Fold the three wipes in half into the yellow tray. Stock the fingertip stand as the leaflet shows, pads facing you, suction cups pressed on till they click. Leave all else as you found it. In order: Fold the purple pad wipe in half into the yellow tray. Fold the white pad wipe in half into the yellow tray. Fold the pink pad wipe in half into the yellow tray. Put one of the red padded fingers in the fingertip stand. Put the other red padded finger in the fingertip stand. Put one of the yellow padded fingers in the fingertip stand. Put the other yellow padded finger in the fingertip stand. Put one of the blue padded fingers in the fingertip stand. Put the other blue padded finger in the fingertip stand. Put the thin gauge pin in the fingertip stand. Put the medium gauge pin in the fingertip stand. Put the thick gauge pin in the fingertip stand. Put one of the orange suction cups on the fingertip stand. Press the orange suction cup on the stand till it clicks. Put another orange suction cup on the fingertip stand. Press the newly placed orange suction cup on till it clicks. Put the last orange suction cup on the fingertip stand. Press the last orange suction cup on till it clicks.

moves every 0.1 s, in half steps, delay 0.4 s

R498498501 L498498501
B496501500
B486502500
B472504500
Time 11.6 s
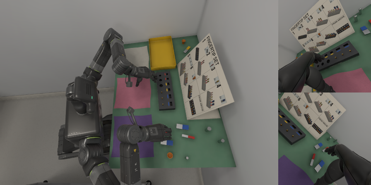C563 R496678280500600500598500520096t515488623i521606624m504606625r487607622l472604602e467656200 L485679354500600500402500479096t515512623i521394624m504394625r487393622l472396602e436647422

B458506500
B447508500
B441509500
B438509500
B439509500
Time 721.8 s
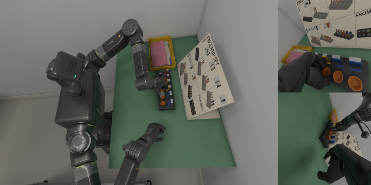C563 R502691281557582496507500600025t515519625i515575626m506543574r490540566l479540559e441657189 L507697348504600494430498428018t515476625i515429626m506457574r490459566l478461559e472627407

Lt500493498i501509498m500500498r500500499l501500499
Lt501490497i502513497m500500497r500500497l501500497
Lm500500497
Lt501489498i502512497m500500497r500500497l501500497
Lm500500497r500500497
Lm500500497l501499498
Lt500490497m500500497r500499497l500500498
hold
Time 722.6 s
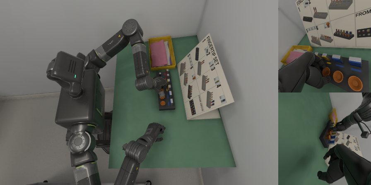C563 R502691281557582496507500600025t515519625i515575626m506543574r490540566l479540559e441657189 L507697348504600494430498428012t515472624i515434626m506457571r490459563l479461557e472627407

L498496501m500500497r500499497l500500498
hold
L498494501
Lm500499498r500499498l500499499
L498492501
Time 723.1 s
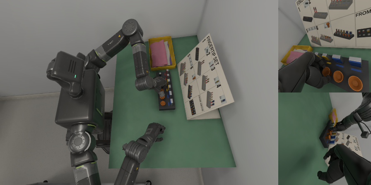C563 R502691281557582496507500600025t515519625i515575626m506543574r490540566l479540559e441657189 L507697348504600494430498428011t515472624i515433626m507457566r490459559l479461553e472627407

hold
Lm500499499r500499499l500499499
L497498502
hold
hold
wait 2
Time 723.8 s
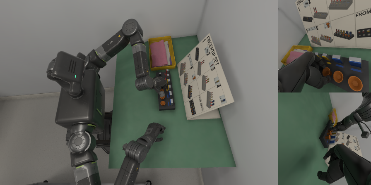C563 R502691281557582496507500600025t515519625i515575626m506543574r490540566l479540559e441657189 L507697348504600494430498428012t515472624i515433626m507455563r490457556l478459551e472627407

hold
Lt501494499i501507499
Lt500499500i500501500
Lt500501500i500499500
Lt500501500i500499500
Lt500502500i500498500
Lt500503500i500498500
Lt500507500i500493499m500501504r500501502l500500502
Li500495499m500501506r500502506l500501503
Lm500500506r500501505l501502506
Lm500500506r500501503l501501503
Lm500501505r500502504
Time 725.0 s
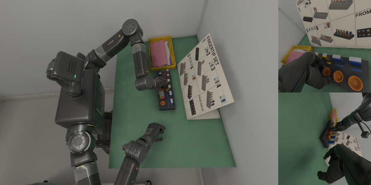C563 R502691281557582496507500600025t515519625i515575626m506543574r490540566l479540559e441657189 L507697348504600494430498428018t515475625i515429626m507455562r490457556l478459551e472627408

Li500501500m500501504l500500502
Lr500501503
hold
Lm500500501r500499501l500500502
Lr500499501
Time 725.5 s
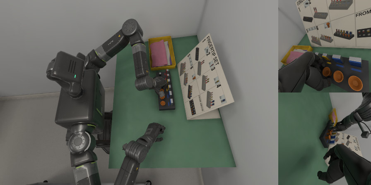C563 R502691281557582496507500600025t515519625i515575626m506543574r490540566l479540559e441657189 L507697348504600494430498428025t515480625i515425625m507456572r490460563l479460556e472627408

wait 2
L498488501
L498478501
L497468502
L497466502
L497466502
L497468502
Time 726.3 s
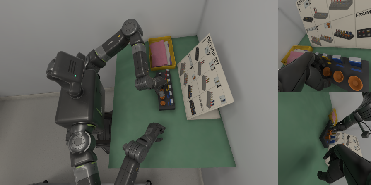C563 R502691281557582496507500600025t515519625i515575626m506543574r490540566l479540559e441657189 L507696348504600494430498428024t515480625i515426625m507457574r490460566l478460559e472627408

L497470502
L497472502
L497482502
hold
hold
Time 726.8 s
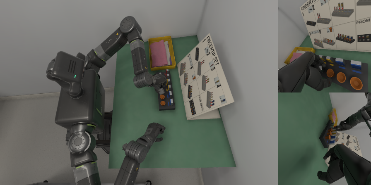C563 R502691281557582496507500600025t515519625i515575626m506543574r490540566l479540559e441657189 L507688348504600494430498428024t515480625i515426625m507457574r490460566l478460559e470623408

hold
R497492499t500496500i500504500 L492492510499504498500t500505500i500495500
R495486496500498500500t500491500i500509500 L483484519501510497500t500510500i500490500
R493480492t500486500i500514500 L475476529504516495500t500515500i500485500
R492478491500496500500t500483500i500516500 L468474533507520496500t500517500i500484500
R491476489t500482500i500516500 L465472535507522496500t500518500i500484500e464482545
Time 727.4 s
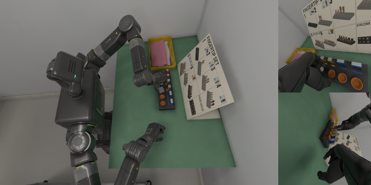C563 R502691281557582496507500600025t515519625i515575626m506543574r490540566l479540559e441657189 L507686348504600494430498428024t515481625i515426625m507457574r490460566l478460559e469622409

R492474486500496500500t500483498i500515498 L464468538506524494500t500516498i500486499e456482552
R492472486t500490498 L464468540506526494500t500510498i500491498e451486555
R493472488500496500500 L463466543506526494500
R491474489500496500500 L465468542507524496500
R493474488 L464468540506524494500
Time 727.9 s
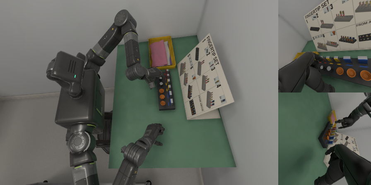C563 R501687278557582498504500600061t515495625i515599626m506543574r490540566l479540559e438655188 L500680355507600496420503440061t515505625i515401626m507457574r490460566l478460559e464619417

R493476488500496500500 L466470537506522494500
R493478488 L468472536506520494500
R494478490 L473474533507518496500
R494480490498498501500 L474478530505518497500
R495484491 L478480525505516497500
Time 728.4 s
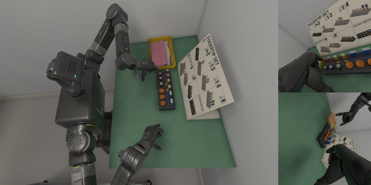C563 R499681275557582499502500600071t515488623i515605624m506543574r490540566l479540559e434654187 L492673365512599500410510458070t515512623i515396624m507457574r490460566l478460559e451618431

R496484493499498498500 L479482524503514498500
R497486495500498500500 L482484520503512498500
R497488495500498500500 L485486518502510499500
R497492495 L489488513502508499500
R500492496 L493488511502506499500
